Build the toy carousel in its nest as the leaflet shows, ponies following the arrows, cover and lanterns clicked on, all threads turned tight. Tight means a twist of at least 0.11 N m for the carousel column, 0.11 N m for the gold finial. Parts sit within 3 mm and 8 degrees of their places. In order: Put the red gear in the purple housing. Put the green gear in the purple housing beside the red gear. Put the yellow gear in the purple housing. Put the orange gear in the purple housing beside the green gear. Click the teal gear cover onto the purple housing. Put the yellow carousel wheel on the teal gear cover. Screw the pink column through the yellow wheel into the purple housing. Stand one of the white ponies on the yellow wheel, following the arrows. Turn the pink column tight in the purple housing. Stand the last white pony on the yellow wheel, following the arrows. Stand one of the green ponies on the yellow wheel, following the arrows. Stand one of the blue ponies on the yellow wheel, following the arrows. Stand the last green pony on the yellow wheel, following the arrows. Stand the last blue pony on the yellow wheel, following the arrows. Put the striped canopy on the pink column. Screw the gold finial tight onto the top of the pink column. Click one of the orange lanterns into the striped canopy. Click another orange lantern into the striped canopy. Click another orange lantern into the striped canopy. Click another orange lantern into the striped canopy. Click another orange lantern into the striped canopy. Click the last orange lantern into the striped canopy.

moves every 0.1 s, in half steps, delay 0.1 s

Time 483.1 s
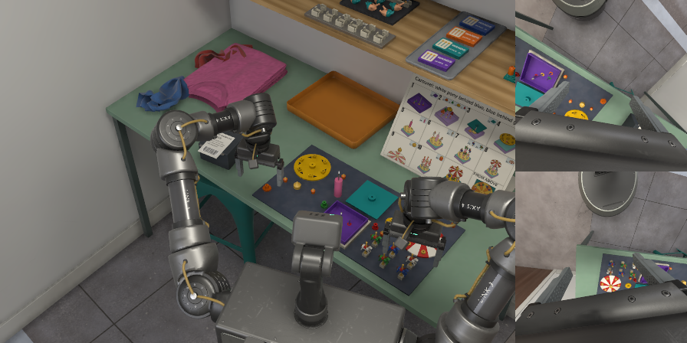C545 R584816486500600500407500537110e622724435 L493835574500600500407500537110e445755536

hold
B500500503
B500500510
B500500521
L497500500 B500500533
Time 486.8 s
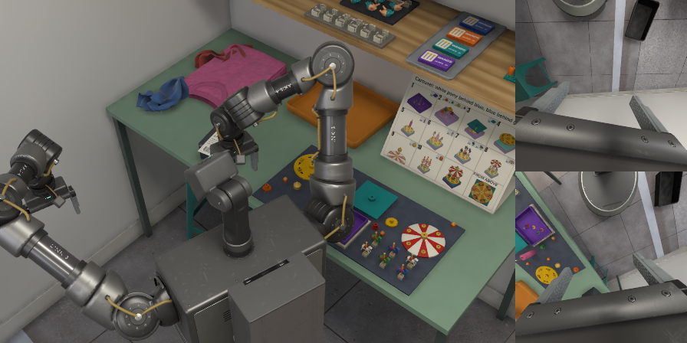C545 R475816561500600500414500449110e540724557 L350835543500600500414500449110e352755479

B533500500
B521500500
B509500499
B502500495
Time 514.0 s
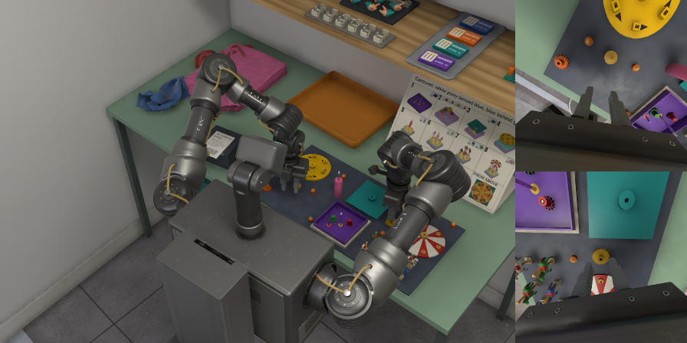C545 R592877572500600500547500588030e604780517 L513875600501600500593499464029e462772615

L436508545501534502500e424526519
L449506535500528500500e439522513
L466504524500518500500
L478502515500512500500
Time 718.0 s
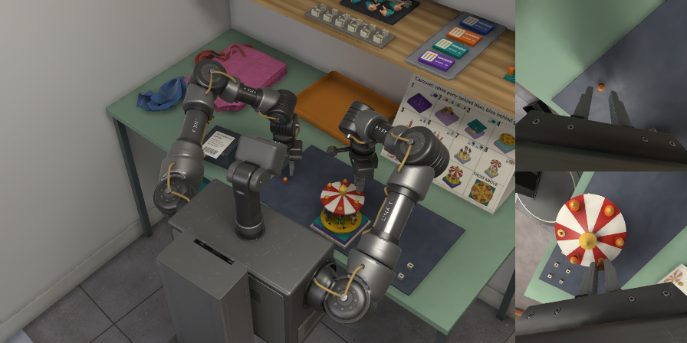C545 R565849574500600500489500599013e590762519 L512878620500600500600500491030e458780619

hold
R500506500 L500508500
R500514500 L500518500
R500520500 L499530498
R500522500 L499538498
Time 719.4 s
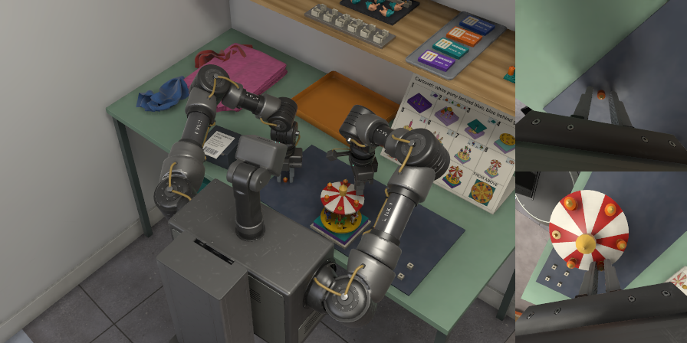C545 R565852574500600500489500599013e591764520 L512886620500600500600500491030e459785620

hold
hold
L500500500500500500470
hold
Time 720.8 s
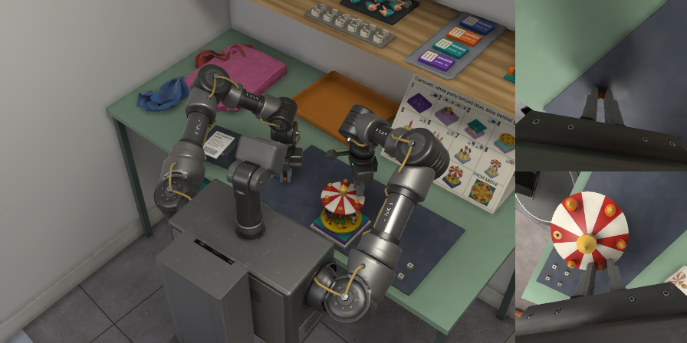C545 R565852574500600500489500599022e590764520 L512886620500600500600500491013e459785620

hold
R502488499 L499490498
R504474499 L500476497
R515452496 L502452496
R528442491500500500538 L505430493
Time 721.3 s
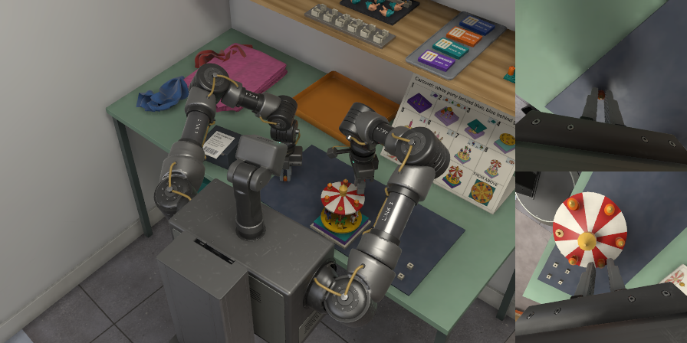C545 R565849574500600500489500599022e590763519 L512884620500600500600500491013e459784620

R560456483 L511406481e495434481
R590486475500502500500 L521392466e505424473
R619516467498508501500 L535394444
R632532465498516501500 L549404426
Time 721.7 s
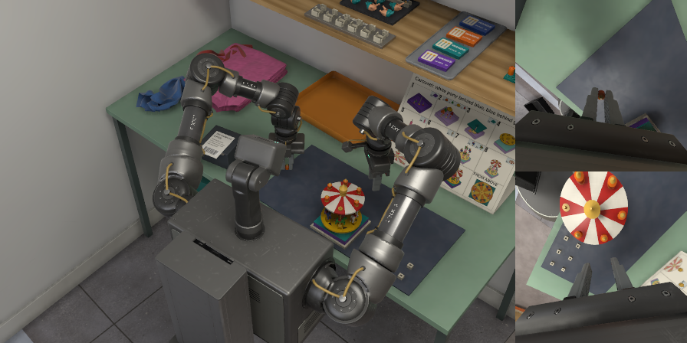C545 R578842571500600500489500599043e594758513 L514865616500600500600500491013e458773616

R630538464500522500500 L558424409
R619536467500524500500 L563440399
R596528473502524499500 L566454392e571462454
R578522479499522498500 L569458390
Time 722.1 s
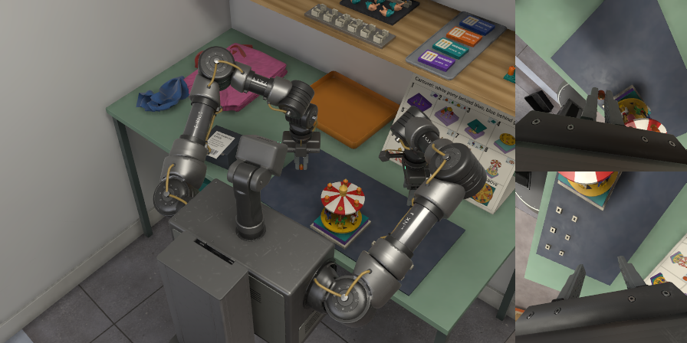C545 R602849564499600500504500600060e607763505 L526851598500600500600500491013e466763610

R552514485499516498500 L567460388
R533510490499510498500 L567460391
R515504496 L564464394
L560468402
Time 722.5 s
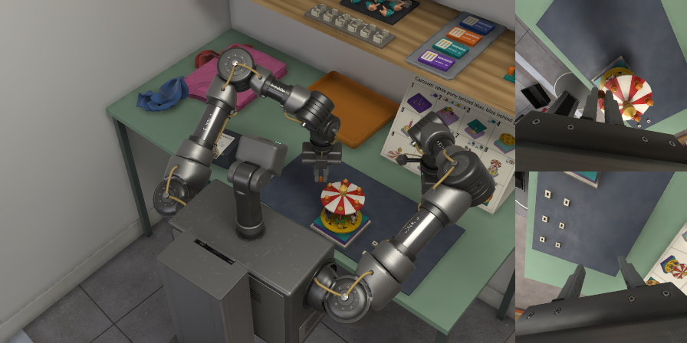C545 R612852562500600500514500599060e612766502 L539843577500600500600500491013e481756599

L553484415e559486446
L542502431
L527526453
L516542472
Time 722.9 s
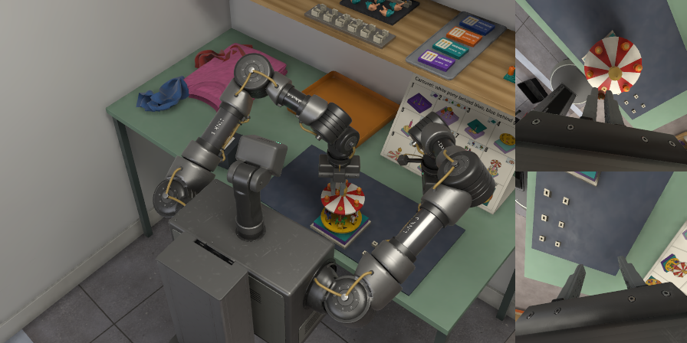C545 R612852562500600500514500599060e612766502 L549841561500600500600501491013e494754588

L507542489
L503530498
L500514500
hold
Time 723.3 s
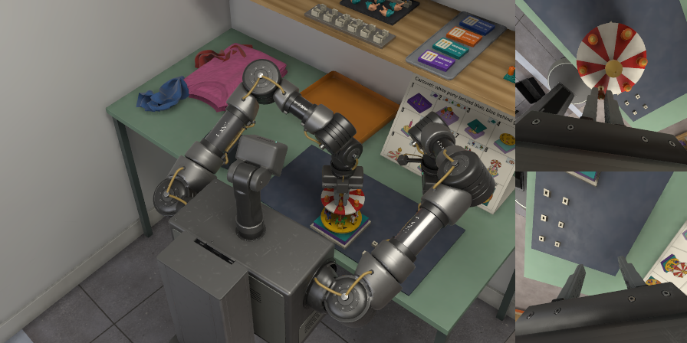C545 R612852562500600500514500599060e612766502 L550848559500600500600500491013e498759588

hold
hold
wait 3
L498506501
L500514503
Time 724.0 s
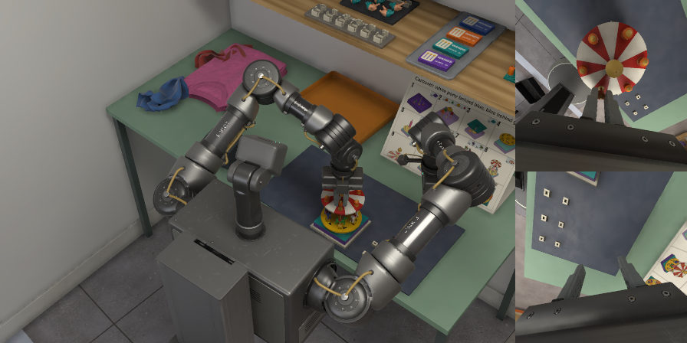C545 R612852562500600500514500599060e612766502 L550848559500600500600500491013e499759588

L500520503
L500520500
L500520497
L500518500
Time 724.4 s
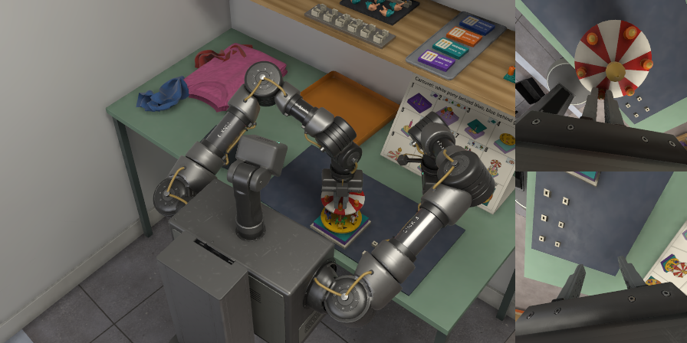C545 R612852562500600500514500599060e612766502 L550852559500600500600500491013e499761589

L500512500
hold
L500504500500500500500
L500498500
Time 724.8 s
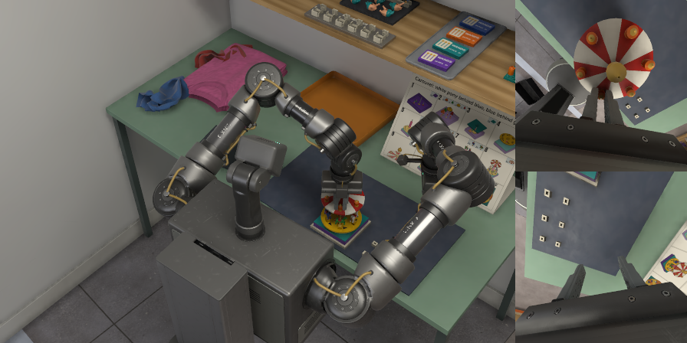C545 R612852562500600500514500599060e612766502 L550853559500600500600500491013e500762589

L500494500
L500492500
L500492500
hold
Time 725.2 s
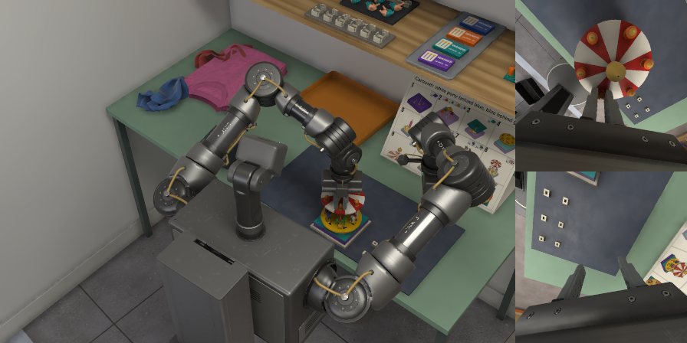C545 R612852562500600500514500599060e612766502 L550852559500600500600500491013e500761589

hold
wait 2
L500500500
L500504500500500500510
L500504500500500500509
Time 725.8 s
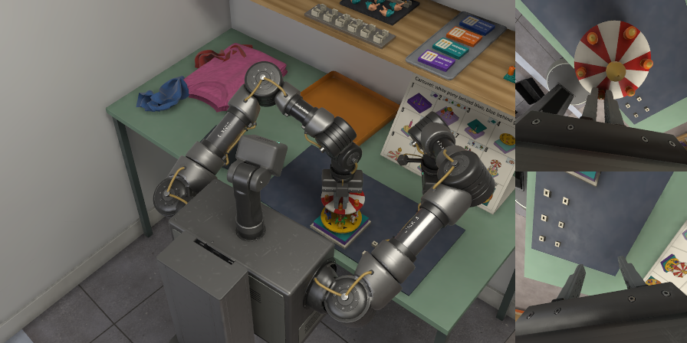C545 R612852562500600500514500599060e612766502 L550852559500600500600500491013e499761589

hold
hold
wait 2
L499490498
L497476500
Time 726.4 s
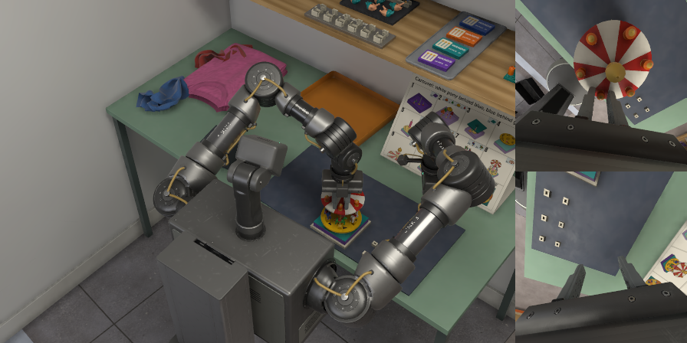C545 R612852562500600500514500599060e612766502 L550852559500600500600500491022e500762589

L495452504
L491434512e470454491
L479422532
L464426551500500500538
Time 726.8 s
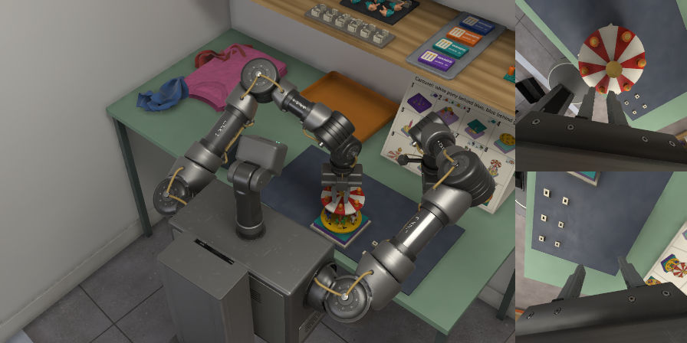C545 R612852562500600500514500599060e612766502 L549844560500600500600500492022e496757588

L444450577
L432476594
L431496597
L437502588e427500540
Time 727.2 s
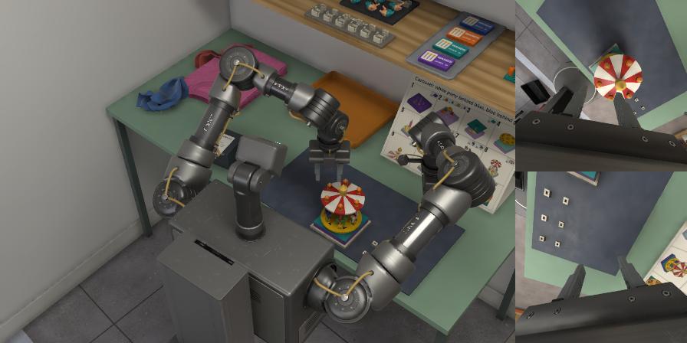C545 R612852562500600500514500599060e612766502 L540834573500600500600500492056e482750594

L450504570
L461504554
L473504537
L481502525e481492502
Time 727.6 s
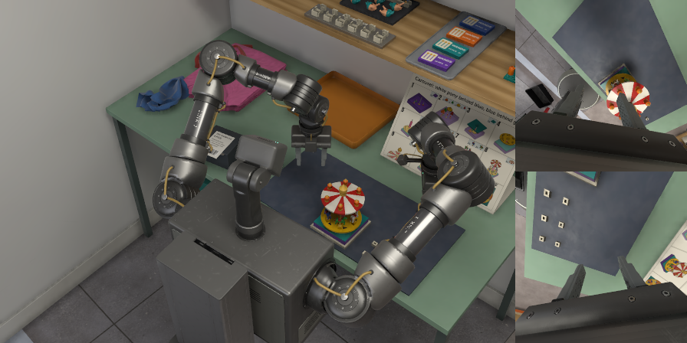C545 R612852562500600500514500599060e612766502 L530834588500600500600500491060e470751601

hold
hold
hold
L500500500
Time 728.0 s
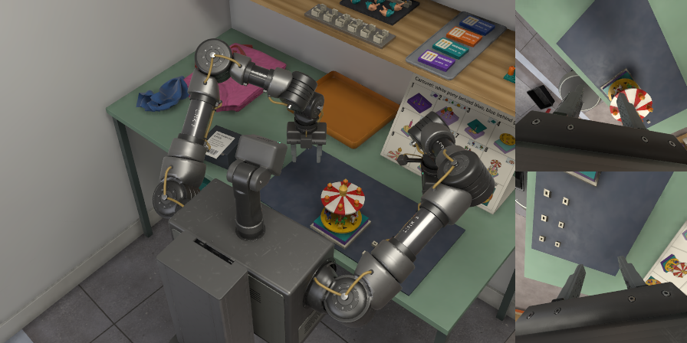C545 R612852562500600500514500599060e612766502 L527835591500600500600500491060e467750601

hold
hold
hold
hold
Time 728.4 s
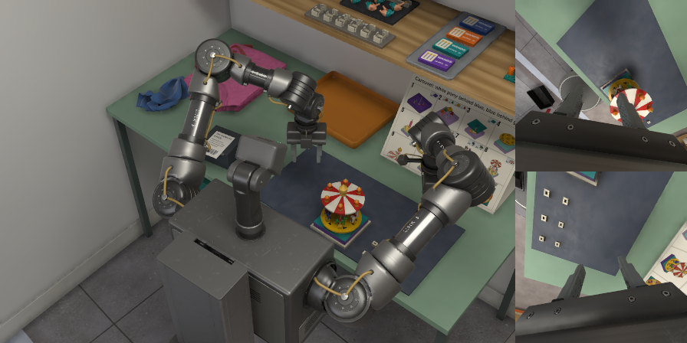C545 R612852562500600500514500599060e612766502 L527835591500600500600500492060e467750601

hold
hold
hold
hold
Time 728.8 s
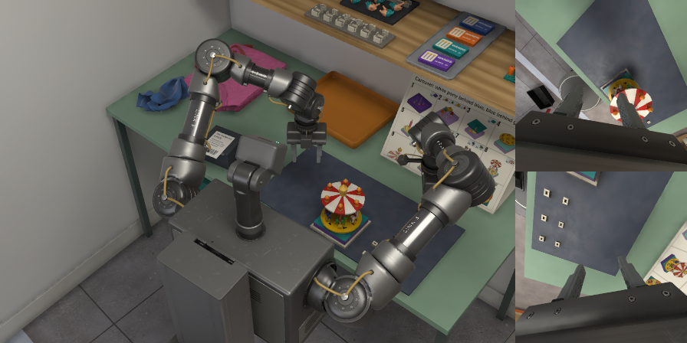C545 R612852562500600500514500599060e612766502 L527835591500600500600500492060e467750601

hold
hold
hold
hold
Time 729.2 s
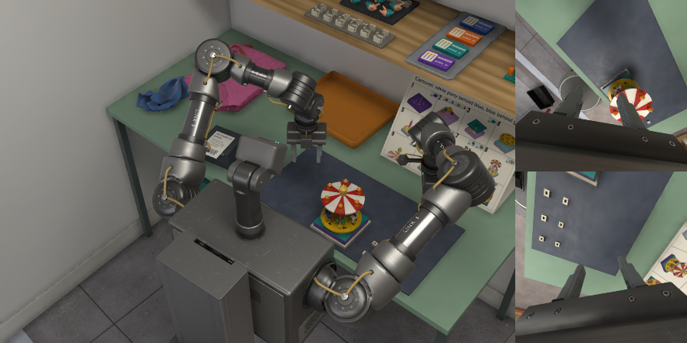C545 R612852562500600500514500599060e612766502 L527835591500600500600500492060e467750601

done
